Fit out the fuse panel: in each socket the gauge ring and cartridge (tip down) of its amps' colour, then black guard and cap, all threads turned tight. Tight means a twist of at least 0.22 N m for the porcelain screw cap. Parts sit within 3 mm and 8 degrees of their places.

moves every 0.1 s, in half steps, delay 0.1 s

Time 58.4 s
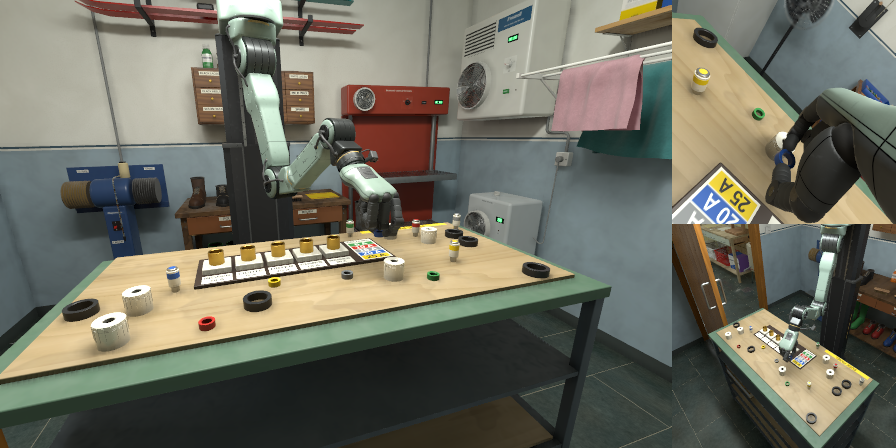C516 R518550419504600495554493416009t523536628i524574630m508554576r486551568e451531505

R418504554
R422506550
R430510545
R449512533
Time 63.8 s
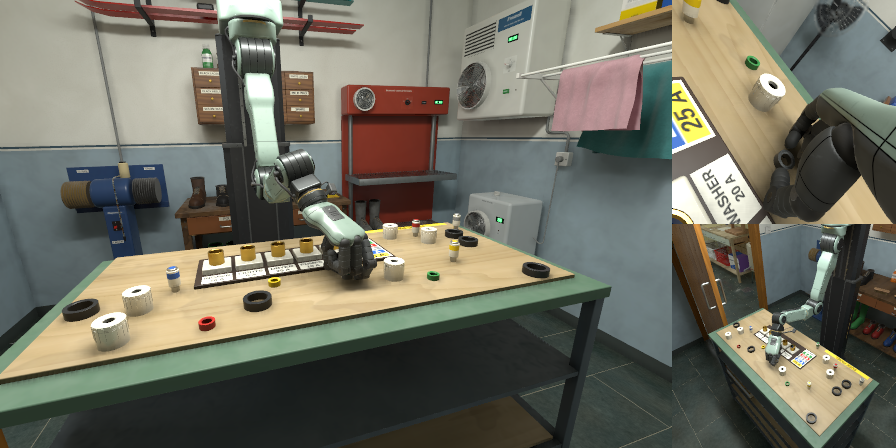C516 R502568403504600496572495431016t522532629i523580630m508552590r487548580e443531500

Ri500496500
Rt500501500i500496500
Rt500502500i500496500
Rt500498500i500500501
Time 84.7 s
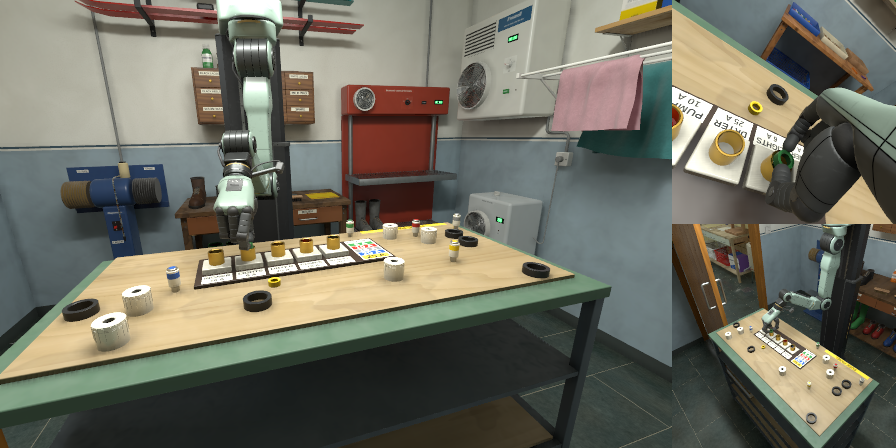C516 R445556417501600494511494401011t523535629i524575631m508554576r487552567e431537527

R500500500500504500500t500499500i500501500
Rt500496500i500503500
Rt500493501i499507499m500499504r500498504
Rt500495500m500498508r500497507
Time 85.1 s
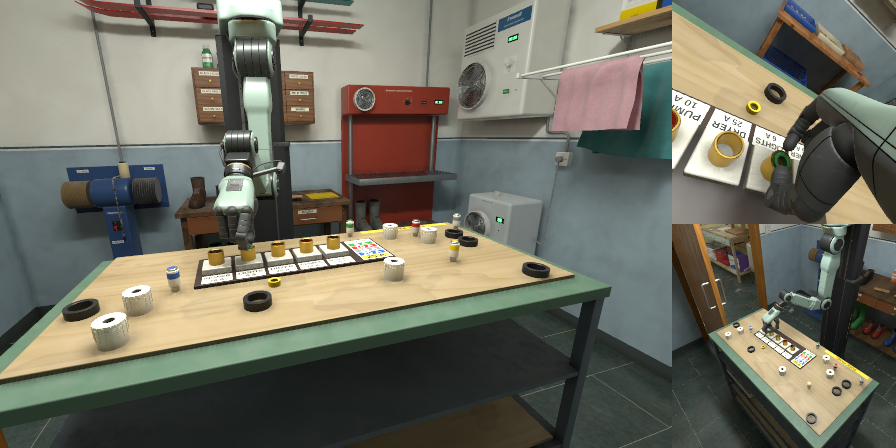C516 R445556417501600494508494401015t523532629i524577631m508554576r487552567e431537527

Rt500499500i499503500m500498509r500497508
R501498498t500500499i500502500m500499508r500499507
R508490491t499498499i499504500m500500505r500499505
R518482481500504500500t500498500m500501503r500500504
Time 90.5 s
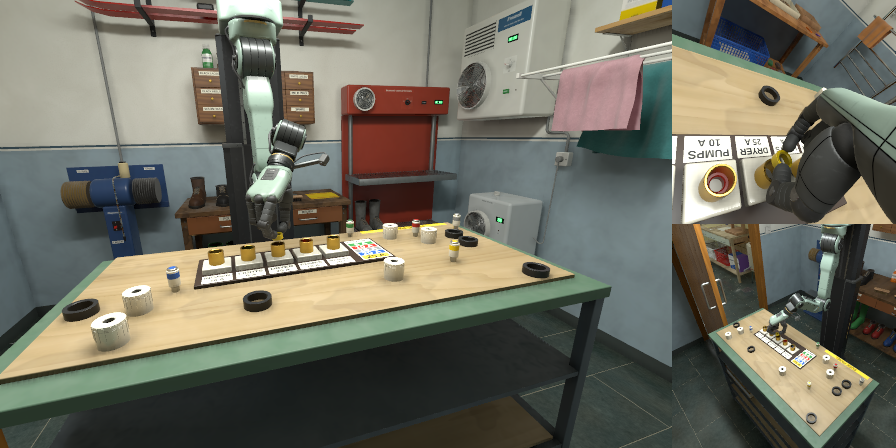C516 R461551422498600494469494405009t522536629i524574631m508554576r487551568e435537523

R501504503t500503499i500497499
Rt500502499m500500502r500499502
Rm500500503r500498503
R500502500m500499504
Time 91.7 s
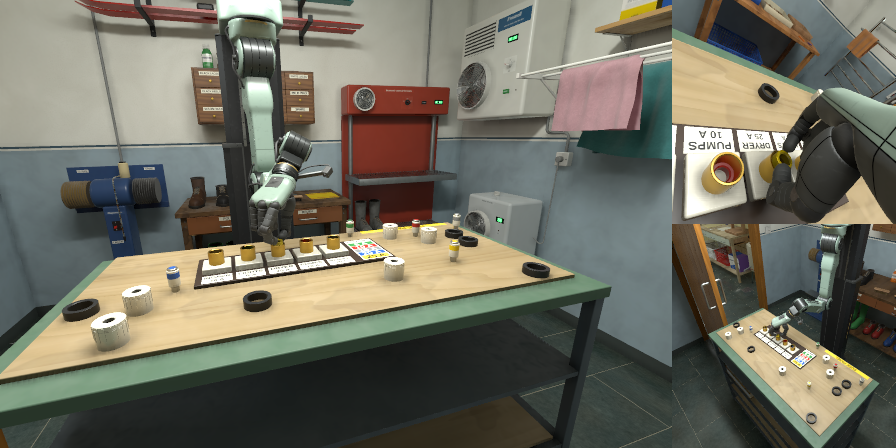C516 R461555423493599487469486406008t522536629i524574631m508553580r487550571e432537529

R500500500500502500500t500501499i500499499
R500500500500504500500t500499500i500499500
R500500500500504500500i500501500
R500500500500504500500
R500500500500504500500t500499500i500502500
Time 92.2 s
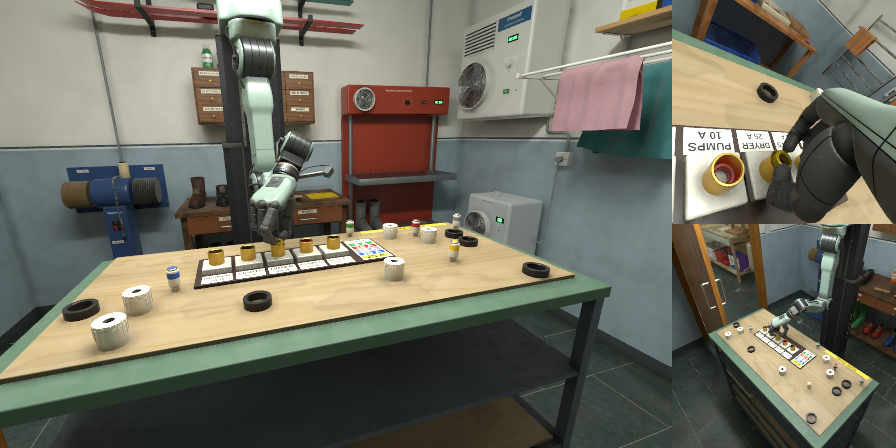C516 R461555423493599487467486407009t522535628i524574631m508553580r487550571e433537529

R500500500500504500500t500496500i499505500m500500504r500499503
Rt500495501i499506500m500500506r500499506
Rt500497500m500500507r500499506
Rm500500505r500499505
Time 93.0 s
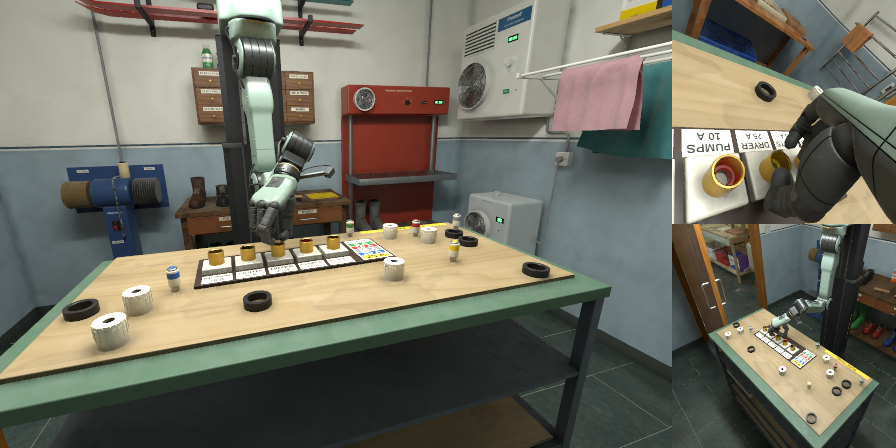C516 R461555423492599488465486408017t522531628i523582631m508552589r487548579e433537528

R547472523
R571476537502500501500i500501500
R588486544502498501500
R594494545503496499500
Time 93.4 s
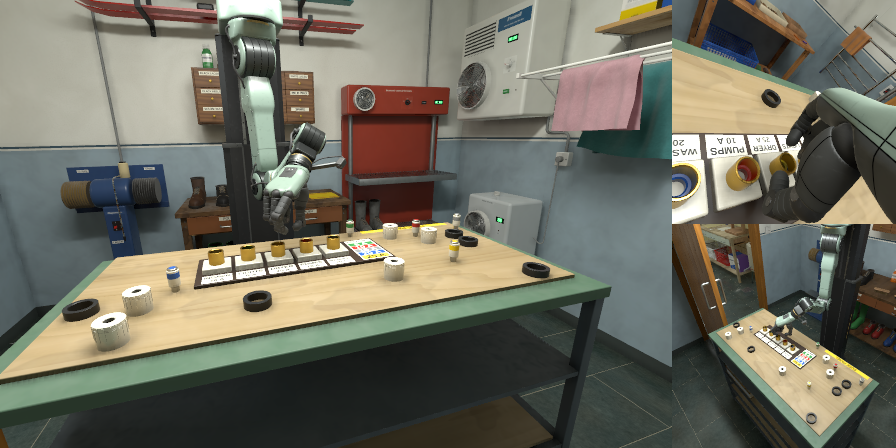C516 R471550428492599487465485408023t522527628i522586630m508552589r487548579e436537526

R595498548504494498500
R595500548505492499500
R595500548505490499500
R596500546506488497500
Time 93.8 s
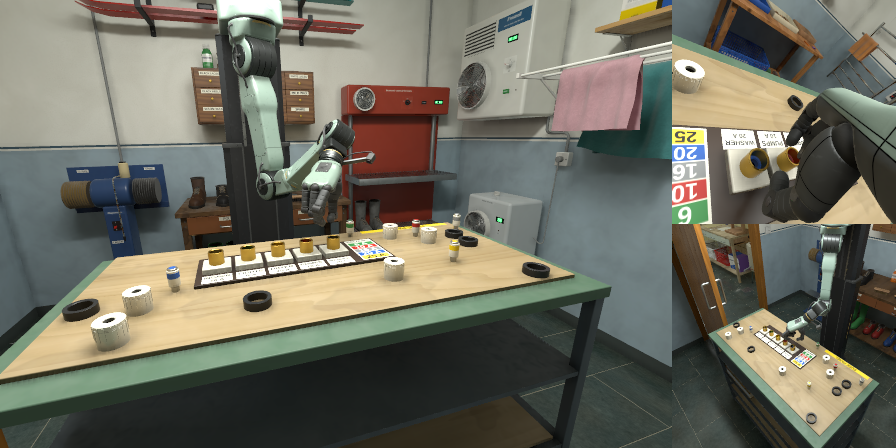C516 R491549438493599489468487406023t522527628i522586630m508552589r487548579e442536523

R595502548506488497500
R595502548506488497500
R595500548506488497500
R596500546505488499500
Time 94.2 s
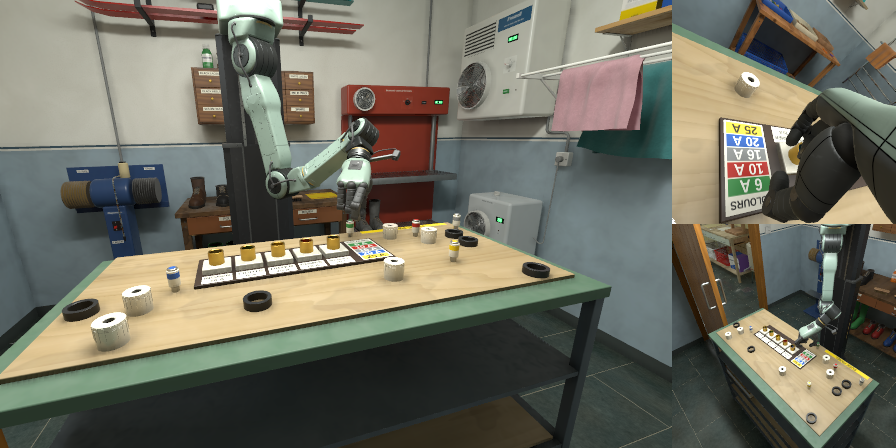C516 R512549449495600491476491403023t522527628i522586630m508552589r487548579e451534521

R594500545504488498500
R593500547505488496500
R595500548506488497500
R596500546506490497500
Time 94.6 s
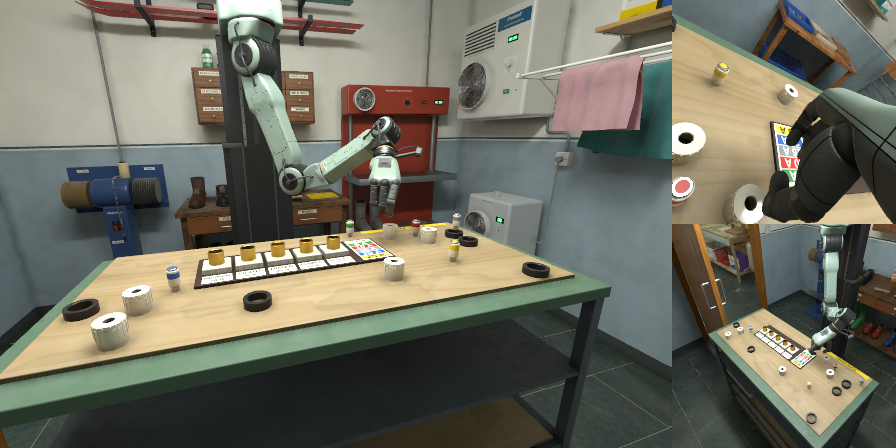C516 R534549460497600494485494401023t522527628i522586630m508552589r487548579e463531521

R594500545505490496500
R593500547504488498500
R593498547504488498500
R593498547505490496500
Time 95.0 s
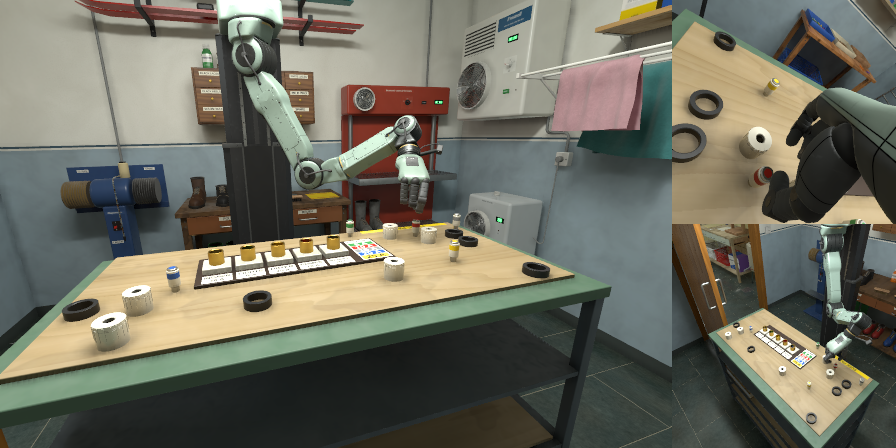C516 R555549470498600497493497400023t522527628i522586630m508552589r487548579e476526521

R593500547505492496500
R594504545504494498500
R587506541
R576508537
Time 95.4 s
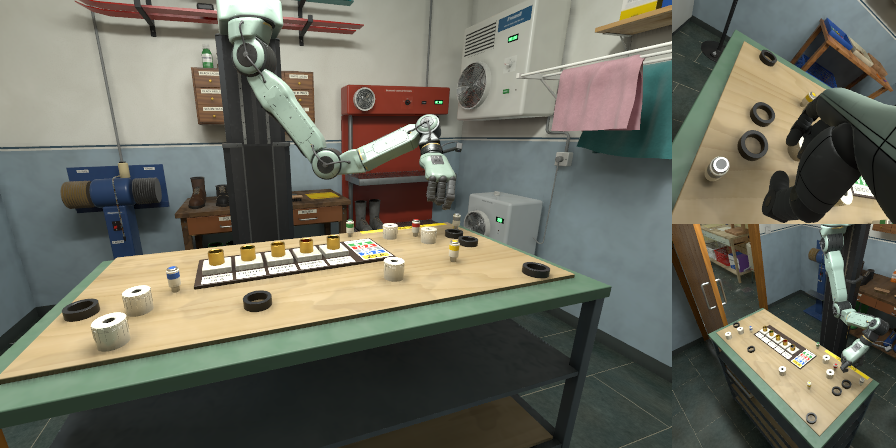C516 R576549481499600500499500400023t522527628i522586630m508552589r487548579e491517524

R551510527
R529510514
R510508506
hold
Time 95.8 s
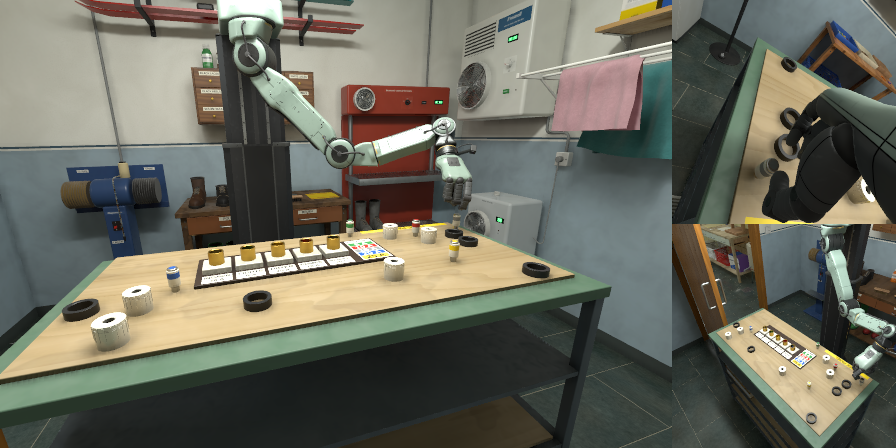C516 R588552487499600500499500400023t522527628i522586630m508552589r487548579e500510526

hold
hold
hold
R498512499t500502500i500499500
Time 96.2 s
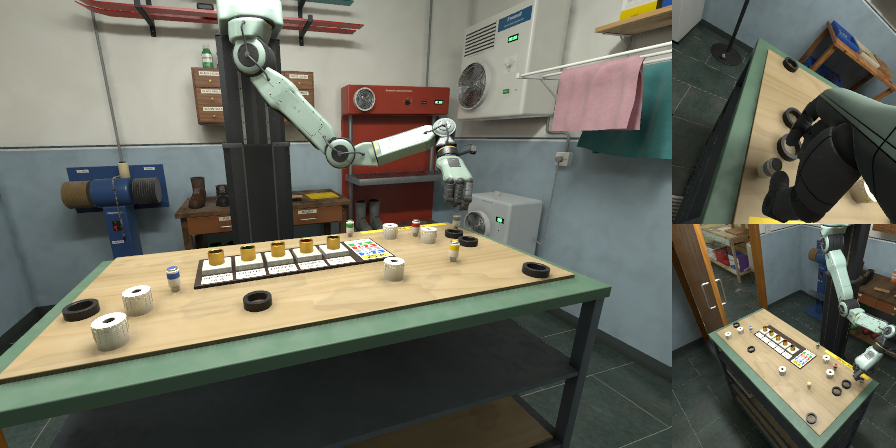C516 R588552488500600500499500400023t522527628i522586630m508552589r487548579e500510526

R498524499t500501500
R498532499t500503499i500497499m500500499r500501499
R500534500t500501500i500499500m500500501r500500501
R500528500t500499500m500500501r500500501
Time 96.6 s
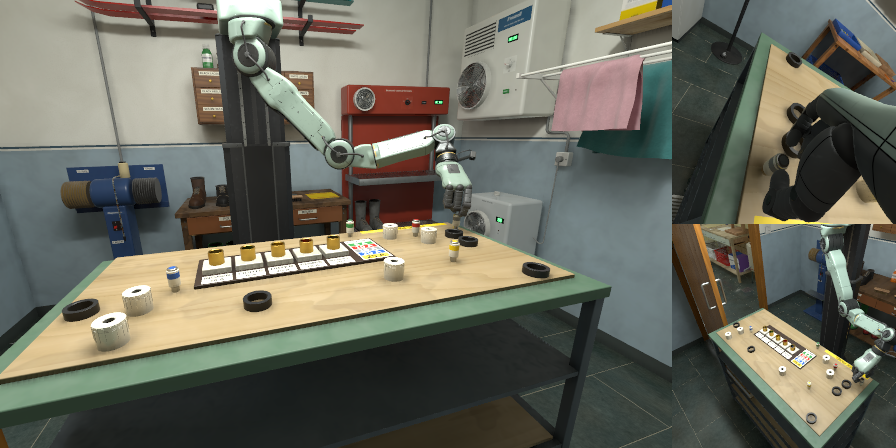C516 R588558487500600500499500400020t522529628i523584630m508552589r487548579e499511526

R500516500t500501500i500498500m500500499r500500499
Rt500500501i500499500m500500499r500501500
Rt500501500r499500500
Rt500503499i500497499m500500499r500500499
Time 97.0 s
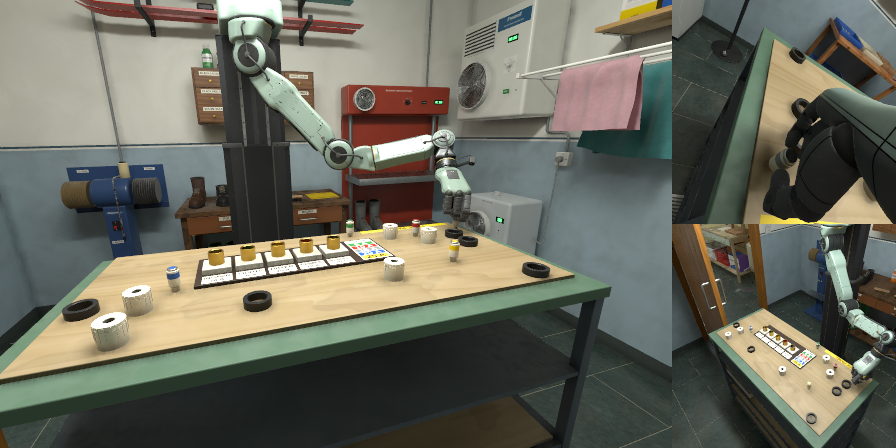C516 R588561488500600500499500400019t522529629i523583630m508552589r487549579e499511526

Rt500501500i500500501m500500501r500500501
Ri500500501
Rt500503501i500497501r500500501
Rt500504500i500495500
Rt500504500i501495500
Rt500503500i501495500
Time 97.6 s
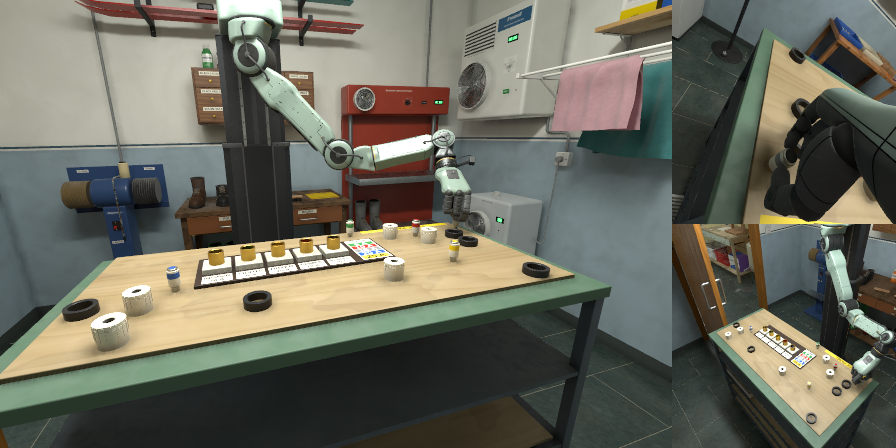C516 R588561488500600500499500400014t522533629i523579631m508552590r487549580e499511526

Ri501495500
Rt500502500i500495500
Rt500499500i500499500
Rt500500499i500498499m500500499r500500499
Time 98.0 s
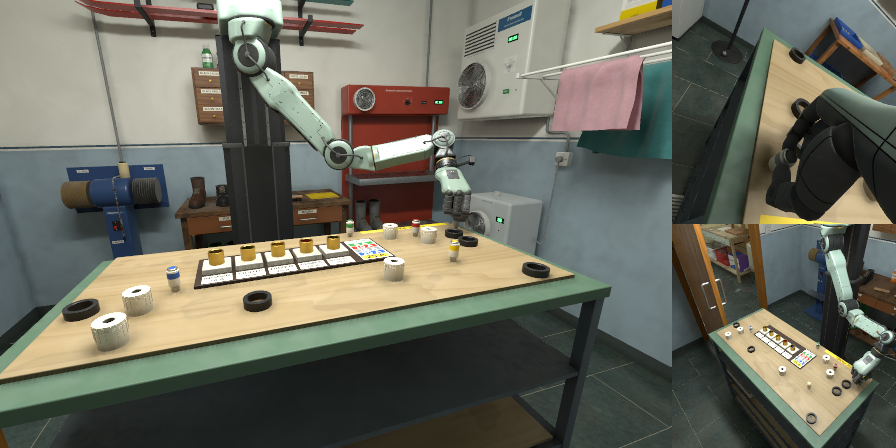C516 R588561488500600500499500400008t522536629i524574631m508552590r487549580e499511526

Rt501503498i501497498m500500496r500500496
R500498500t501505497i501495497
R498484499m500500496r500500496
R495466497t500505499i501494498m500500496r500500497
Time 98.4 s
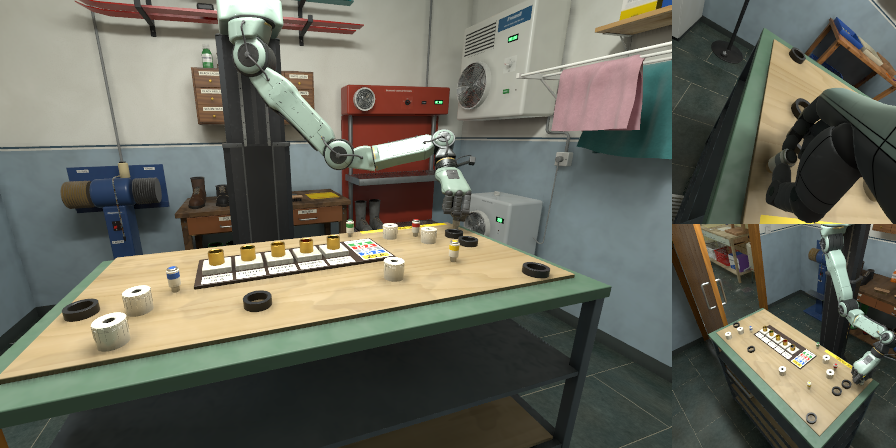C516 R588561488500600500499500400007t523536628i524573630m508552586r487549577e499511526

R482446492m500500496r500500497
R465432484m500500496r500501497
R442440473m500500496r500501497
R424456463
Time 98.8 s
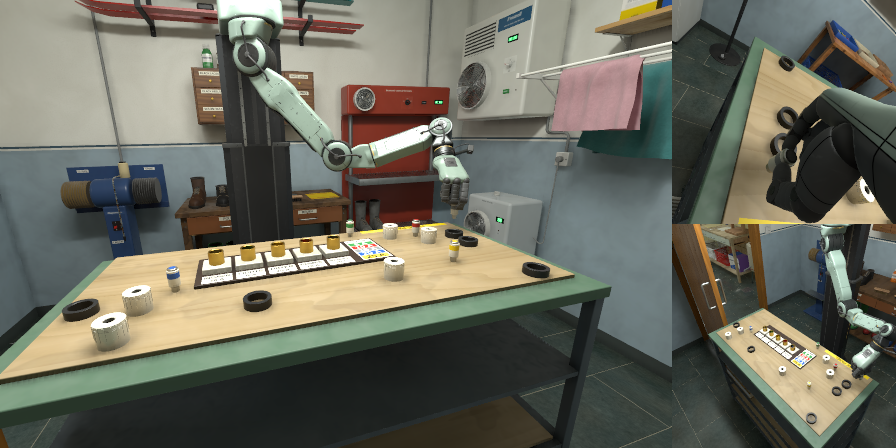C516 R584549486500600500499500400007t522537628i524573631m508552582r487549573e497513525

R411476458m500500497r500501497
R408490456
R406498455m500501498r500501497
R406500455
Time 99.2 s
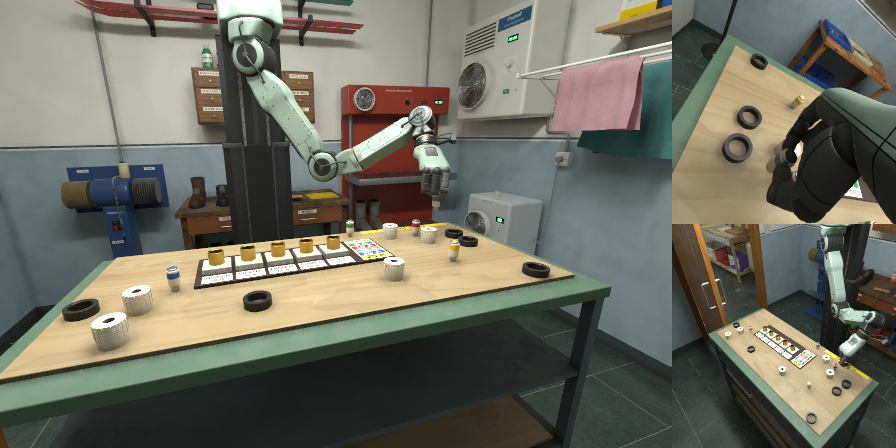C516 R566543477501600500499500400007t522537628i524573631m508553578r486550569e484521522

R405502456
R405502456499500502500
R406502455
R408500456
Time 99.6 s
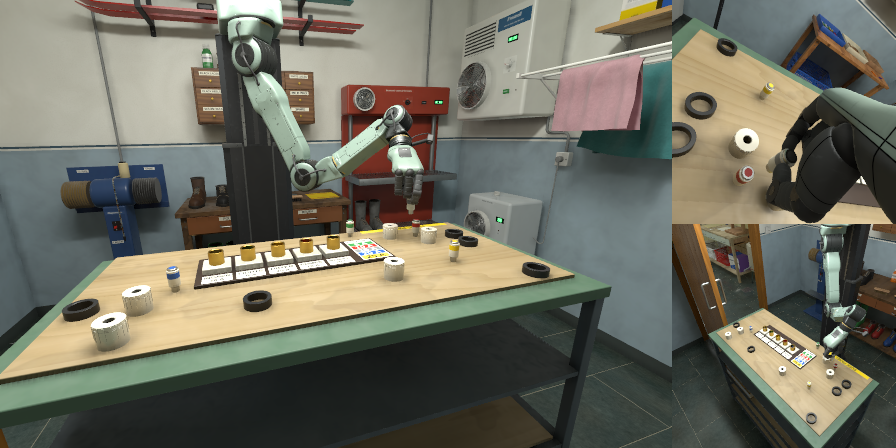C516 R545543467501600500500500400007t522537628i524573631m508553577r486551567e469529520

R408500456
R408500456
R408500456
R408500456
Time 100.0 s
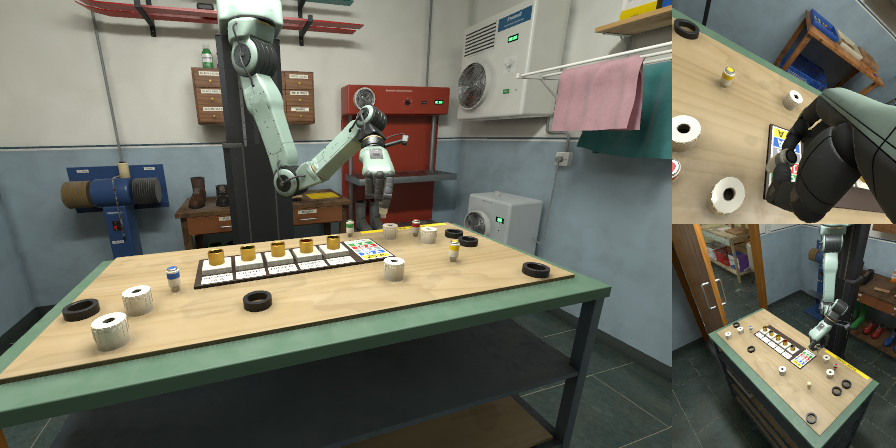C516 R524543457501600500500500400007t522537628i524573631m508553577r486551567e456533520

R405500456
R407500457
R410500457
R408502456
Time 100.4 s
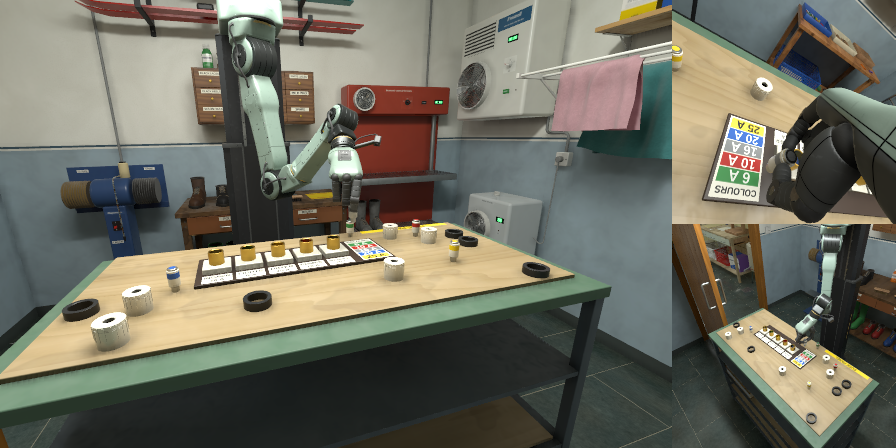C516 R503543447501600500500500400007t522537628i524573631m508553577r486551567e444536521

R408502456
R408500456
R408500456
R408498456
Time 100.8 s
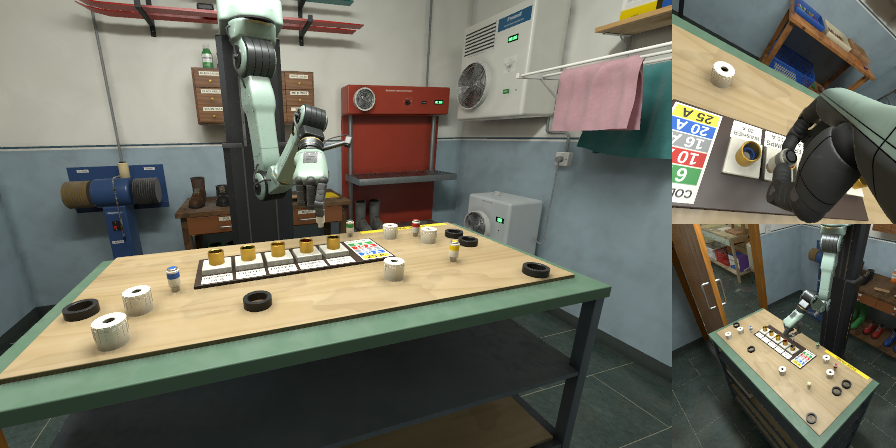C516 R483543437501600501500501400007t522537628i524573631m508553577r486551567e437537523

R408500456
R408500456
R407500457
R408500456
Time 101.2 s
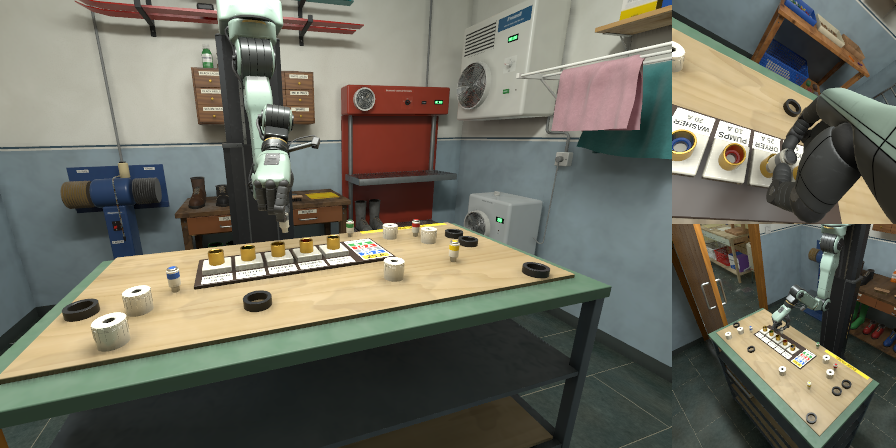C516 R462543427501600500500500400007t522537628i524573631m508553577r486551567e434537522

R410500457
R410502457
R415506460
R426508464
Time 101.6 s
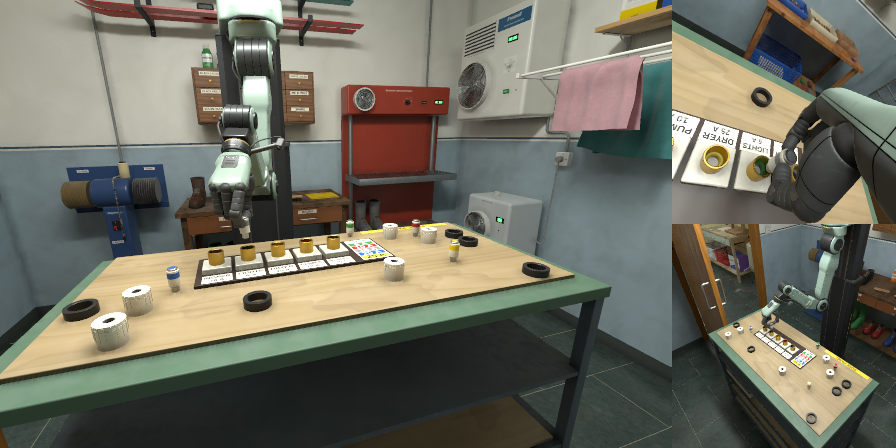C516 R441543417501600500500500400007t522537628i524573631m508553577r486551567e432536517

R451512476
R473512487
R489506496
hold
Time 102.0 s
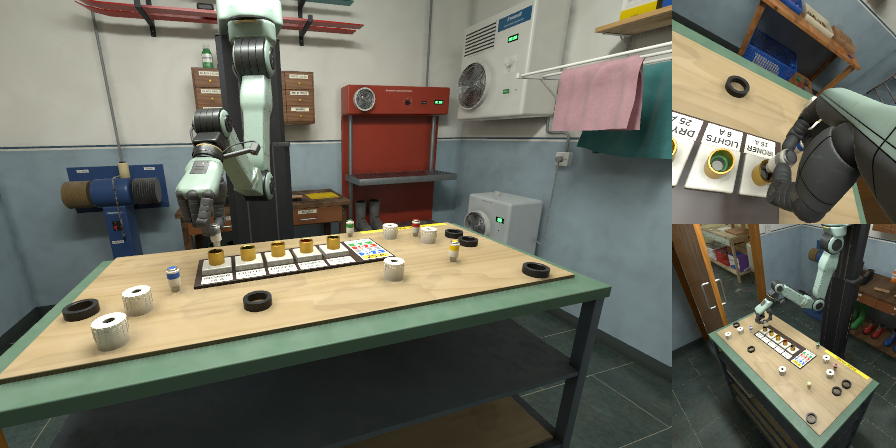C516 R429546412501600500500500400007t522537628i524573631m508553577r486551567e429535514

hold
hold
R500512500
R501526498
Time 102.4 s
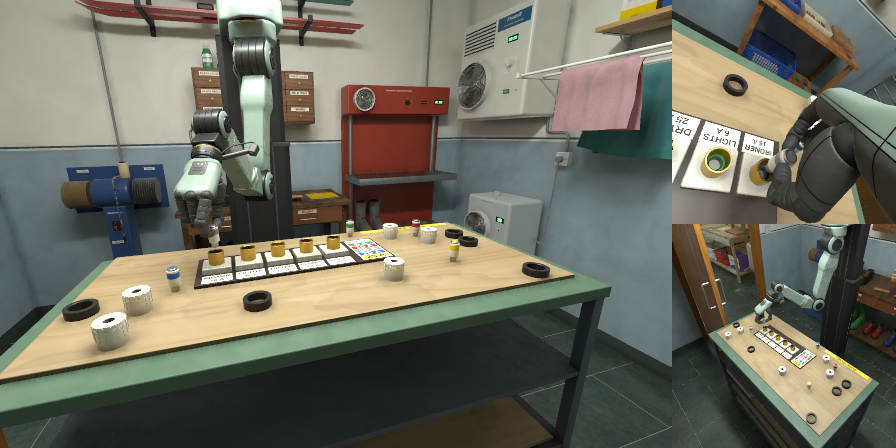C516 R429546412500600500500500400007t522537628i524573631m508553577r486551567e429535514

R501534498
R500536500
R500530500
R500520500
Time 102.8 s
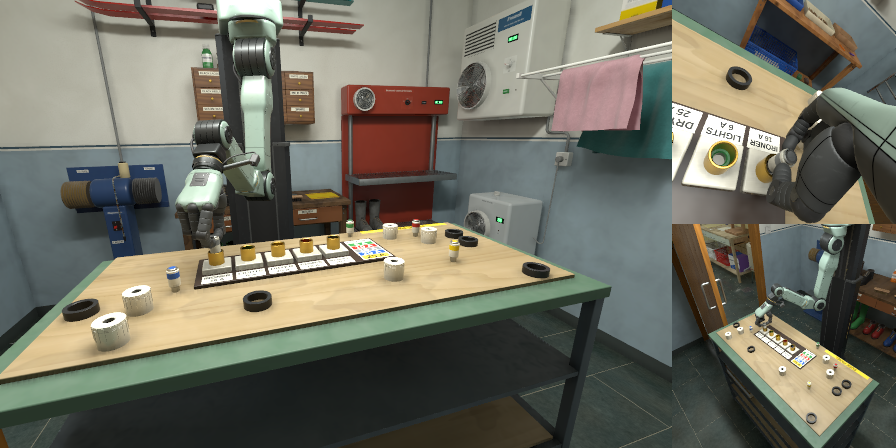C516 R429553411500600500500500400007t522537628i524573631m508553577r486551567e430536517

R500508500
hold
hold
Rt500502499i500497499
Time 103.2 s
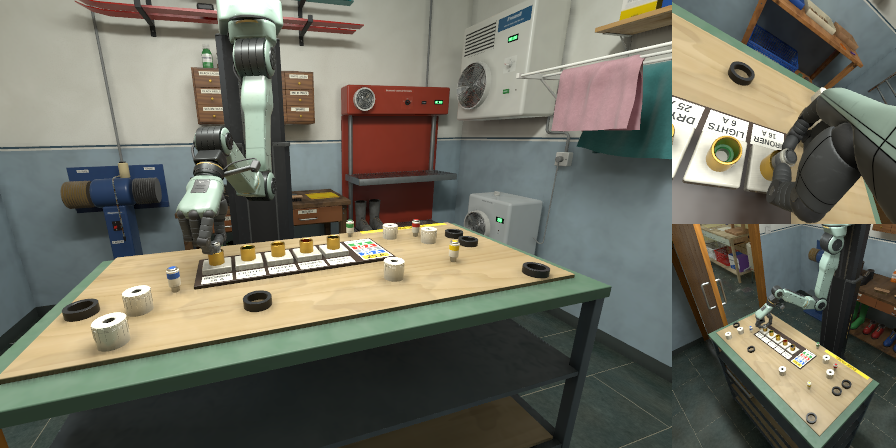C516 R429555411500600500500500400007t522537628i524573631m508553577r486551567e430536518

R500502500500496500500t500500501i500499500
Rt500499500i500501500
R500500500500496500500
R500502500500496500500t500499500i500501500
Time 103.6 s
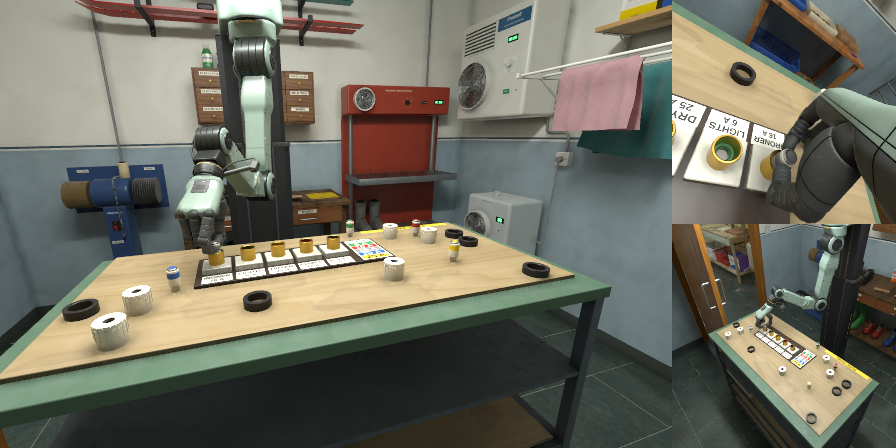C516 R429555411500600500502500400009t522536629i524574631m508553577r486551567e430536518

R500498500500496500500t500498500i500501500
R500484500t500494500i499505500m500500501r500500501
R498468496t500491500i499511499m500499506r500498506
R494450490500498500500t500491501i499511499m500498509r500497508
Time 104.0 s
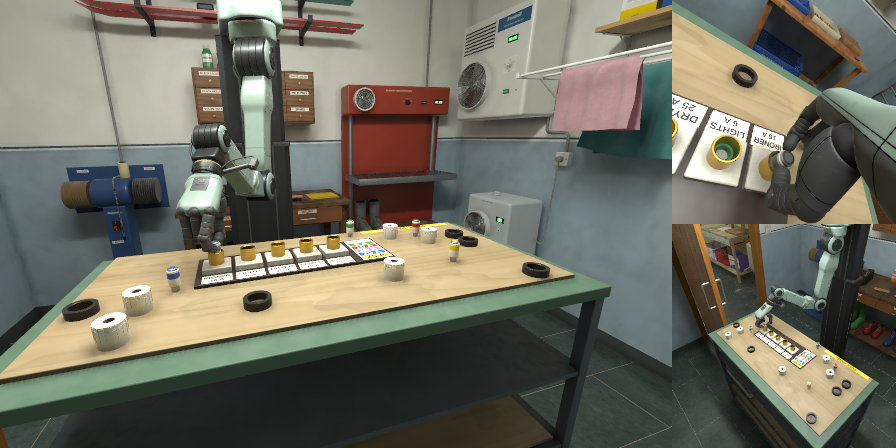C516 R429553411500600500504500400015t522531629i524577631m508553577r486551568e429536518

R489442482t500496500i499507500m500499509r500498508
R481456468500496500500t500500499i499502500m500500506r500500506
R474480453t500501499m500501504
R464496435502496501500t500501500r500500502
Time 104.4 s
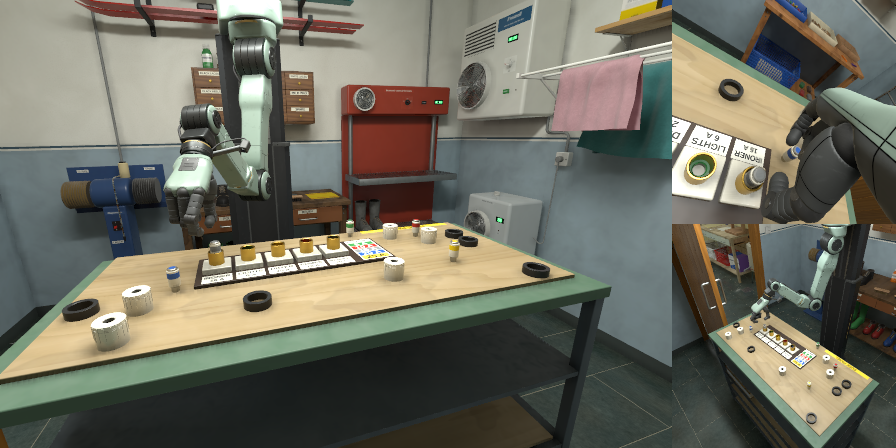C516 R426543406500600500507500400024t522526628i522586630m508552588r487548578e428534508

R456508424500494500500r500500501
R464524435498494499500r500500501
R472538453
R485538475
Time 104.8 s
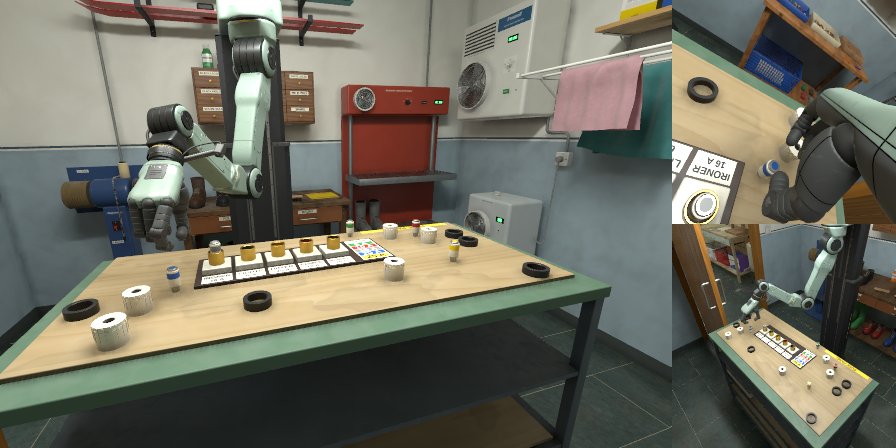C516 R418547391500600501510500401024t522526629i522586630m508553589r487549579e424530496

R495530493
R502518501
R502506501
R500500500500500500500
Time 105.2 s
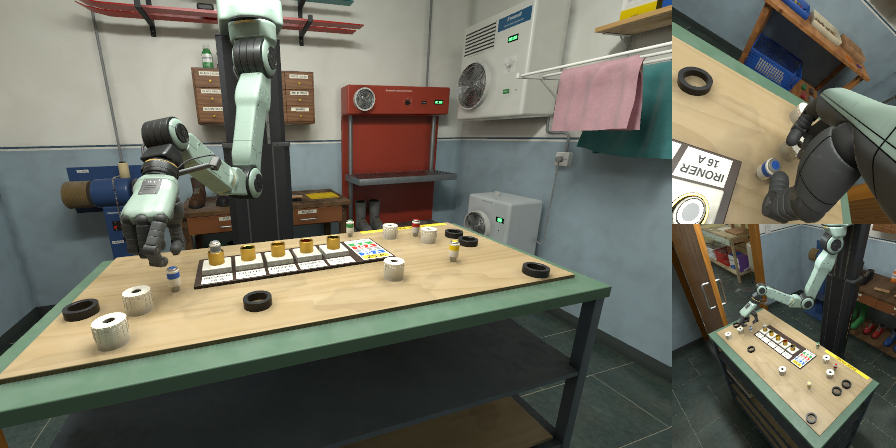C516 R416552389500600500510500401024t522526629i522586630m508553589r487549579e423530496

R500500500
R500502500t500502500i500499500
R502512501t500501500i500499500
R501524503t500503500i500498500m500500499r500500499
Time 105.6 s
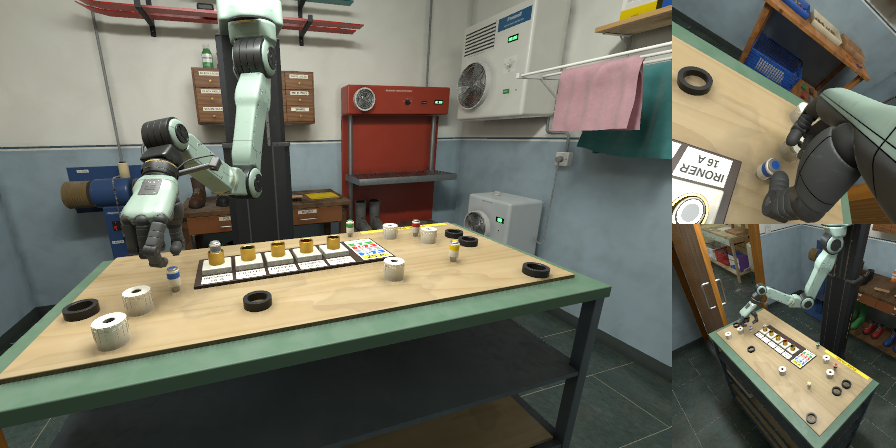C516 R416552389500600500510500401023t522527629i522586630m508553589r487549579e423530496

R499532502t500501500i500499500m500500501r500500501
R500536500t500499500
R500528500t500502499i500498499m500500499r500500499
R500516500t500501500i500499500m499500500r500500499
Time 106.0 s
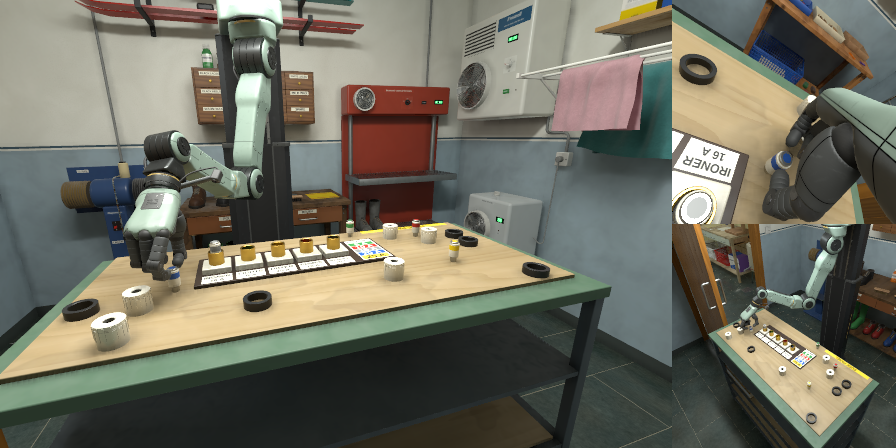C516 R416559389500600500510500401021t522528629i523584630m508553590r487549580e424531498

R500508500t501500500m499500500
Rt500502500i500497500m500500499r500500499
Rt500499500i500500501m501500500r500500501
Rt500502500i500498500m501500500r500499500
Rt500501500m500500501r500500501
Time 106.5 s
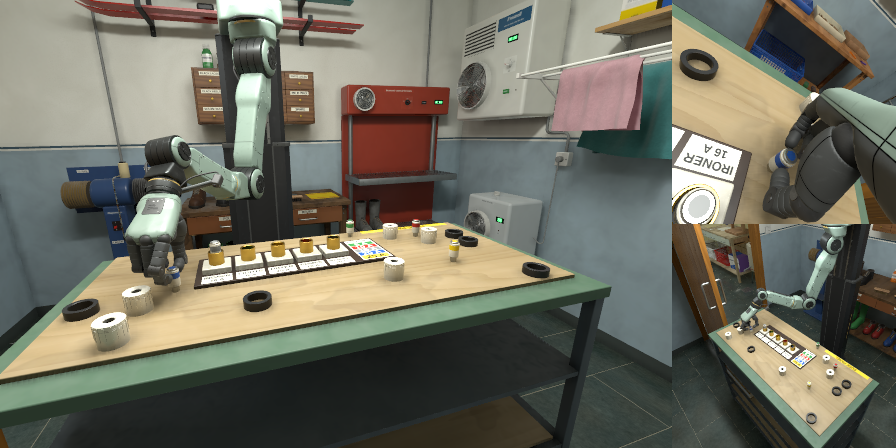C516 R416561389500600500510500401019t522530628i523582630m508552589r487548579e424531499

Rt500504500i501495500
Rt500504500
Rt500504500i501495500
Ri500495500
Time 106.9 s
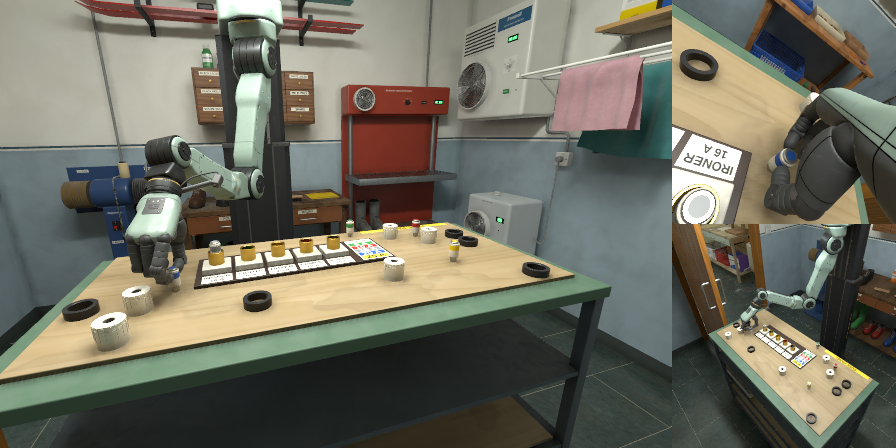C516 R416561389500600500510500401012t523534628i524578630m508552589r487548580e424531499

Rt500502500i500495500
Rt499502500i500495500
Rt500499500i500499500
Rt500501499i500498499m500500499r500500499
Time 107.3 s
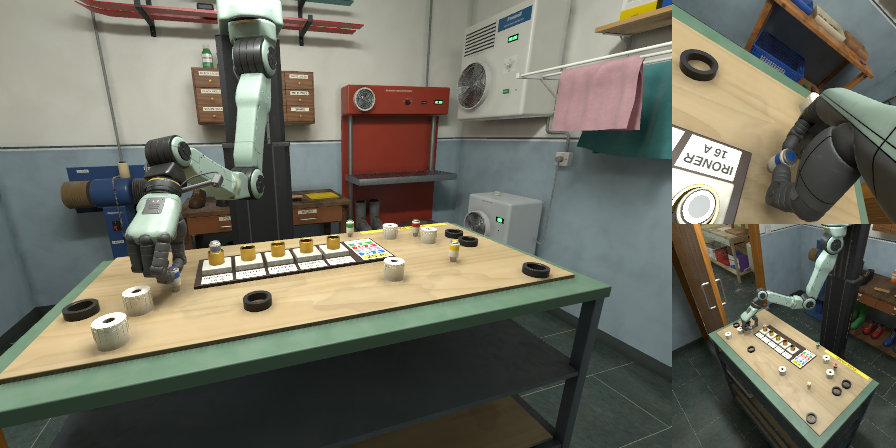C516 R416561389500600500510500401008t522535629i524573631m508552589r487548580e424531499

Rt501504498i501496497m500500496r500500496
R502498501t501505498
R502482501t501505498i501494498m500500496r500500496
R505464503m500500496r500500497
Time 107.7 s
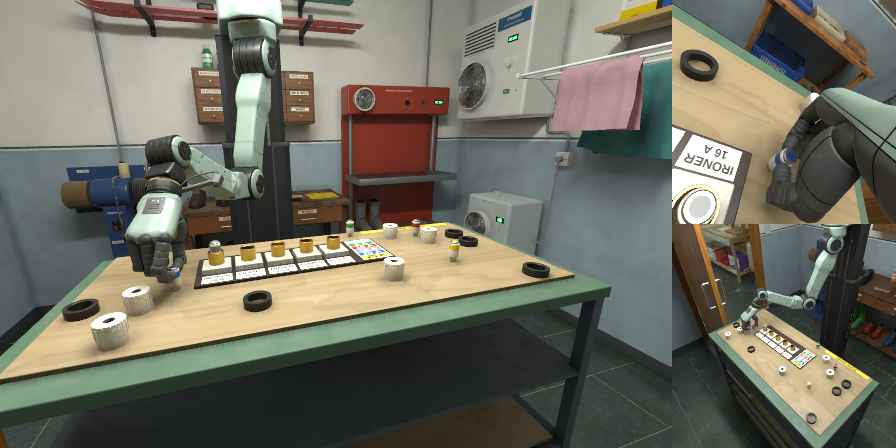C516 R417560389500600500510500401007t523536628i524573630m508553586r487548576e424531499

R519444511500498500500t500505499m500500496r500500497
R536430521500496500500m500500496r500501497
R559438534502492501500
R581458545502486501500m500500496r500501497
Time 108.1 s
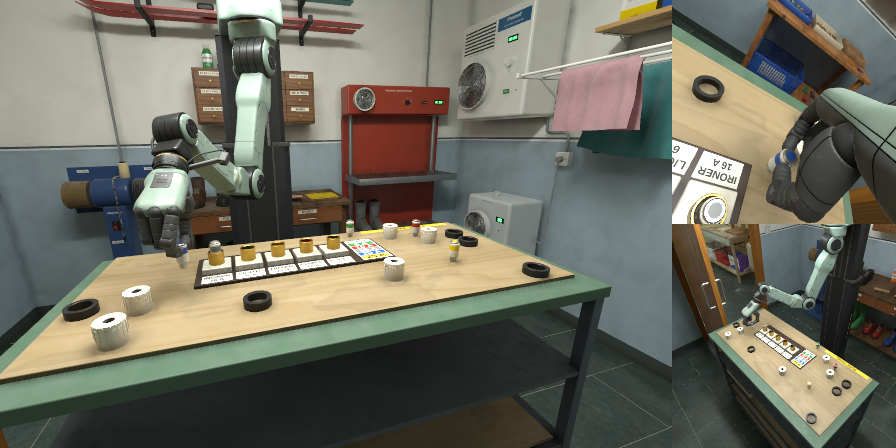C516 R422547393500600499512499401007t522537628i524573631m508553581r487549572e425531497

R591478551501482498500
R593492554501480498500m500501497r500501497
R593498554503478499500
R594500553503478499500
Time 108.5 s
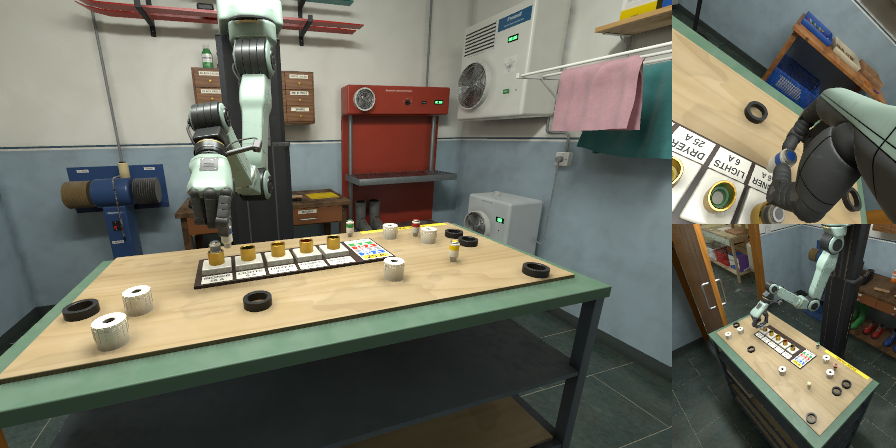C516 R442543404500600499526500403007t522537628i524573631m508553577r487550569e430533503

R594502553501478498500m500501499r500501499
R594502553501478498500
R593500554501480498500
R593500554501480498500
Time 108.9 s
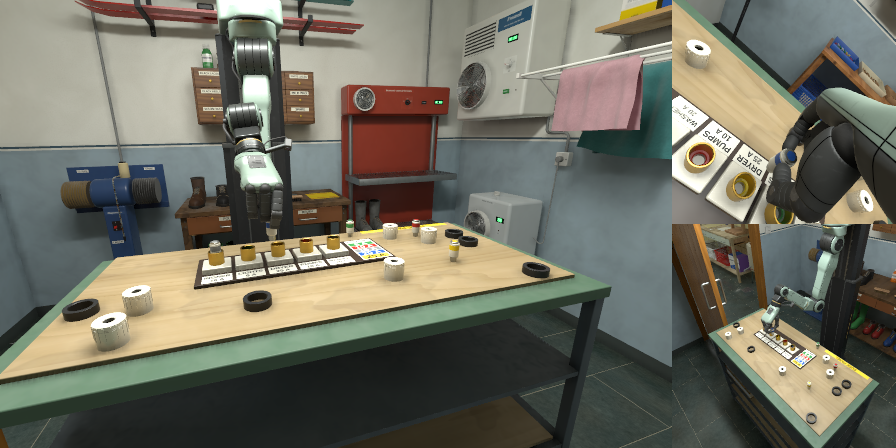C516 R463543416499600500541500409008t522537628i524573631m508554576r486551568e434535510

R594502553501480498500
R593504552501482498500
R586506548501488498500
R574508543
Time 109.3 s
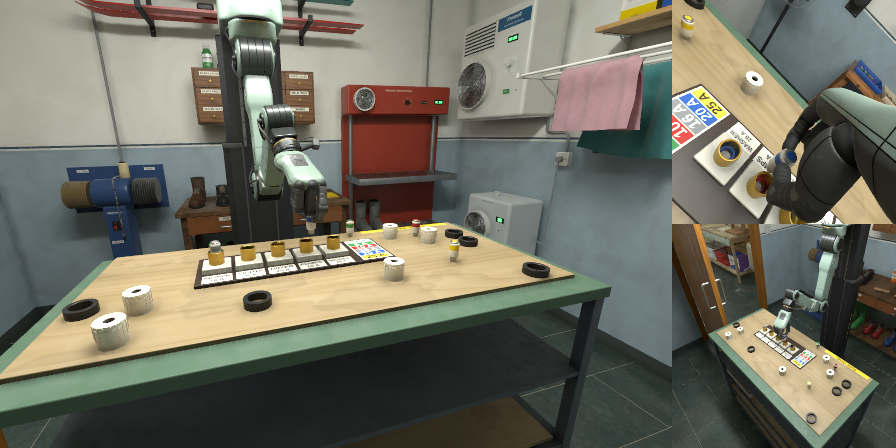C516 R483544427499600500553500415008t522537628i524573631m508554576r486551568e437536515

R554512531501498498500
R529512517
R512508507
hold
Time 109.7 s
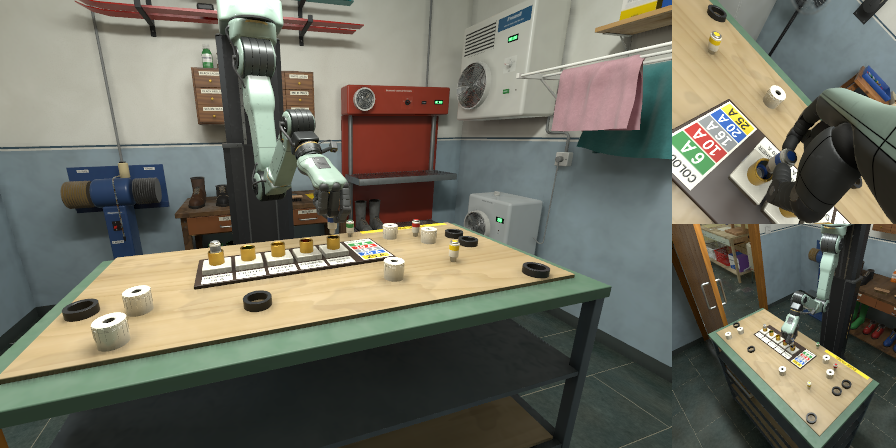C516 R493546433499600500554500416008t522537628i524573631m508554576r486551568e438536518

hold
hold
R500512500
R499524502
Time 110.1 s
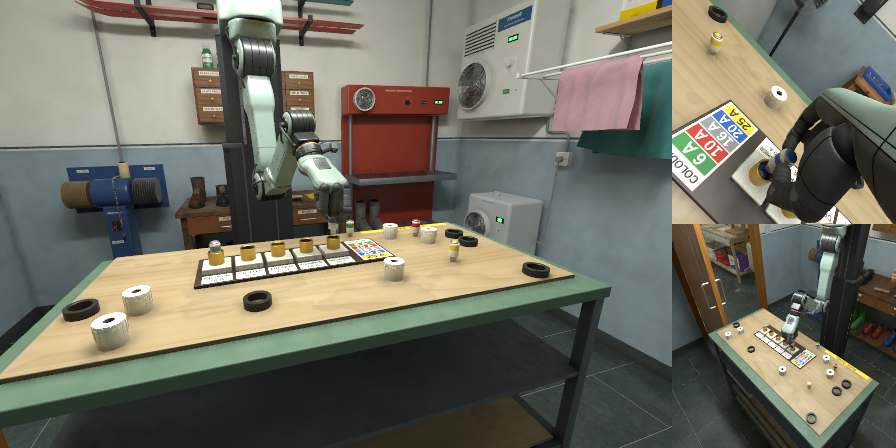C516 R494546433500600500554500416008t522537628i524573631m508554576r486551568e438536519

R499532502
R500536500
R500530500
R500518500
